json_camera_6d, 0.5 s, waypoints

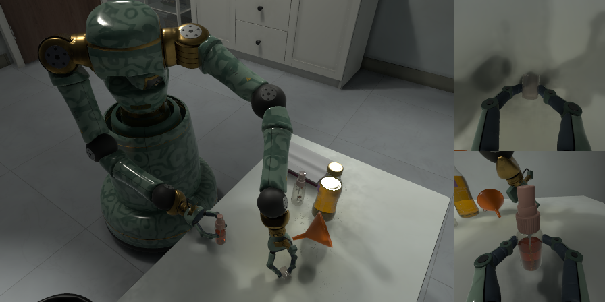R -19 196 839, 85 43 -30, -52 55 -66, 24, tips 0 -17 96, 0 18 96. L 134 280 782, 19 96 20, -93 24 -28, 15, tips 0 14 96, 0 -12 96. Camera 730, 0 -77 -64
{"right": {"position": [-0.019, 0.196, 0.839], "rotation": [0.119, -0.716, -0.688, -0.516, 0.547, -0.659], "gripper": 0.024, "thumb": [0.000, -0.017, 0.096], "index": [0.000, 0.018, 0.096]}, "left": {"position": [0.134, 0.280, 0.782], "rotation": [0.317, 0.130, -0.939, -0.929, 0.243, -0.280], "gripper": 0.015, "thumb": [0.000, 0.014, 0.096], "index": [0.000, -0.012, 0.096]}}

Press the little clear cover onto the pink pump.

{"right": {"position": [-0.018, 0.197, 0.839], "rotation": [0.112, -0.717, -0.688, -0.512, 0.552, -0.658], "gripper": 0.009, "thumb": [0.000, -0.007, 0.093], "index": [0.000, 0.002, 0.091]}, "left": {"position": [0.131, 0.255, 0.766], "rotation": [0.125, 0.147, -0.981, -0.978, 0.183, -0.097], "gripper": 0.000, "thumb": [0.000, 0.005, 0.093], "index": [0.000, 0.002, 0.090]}}
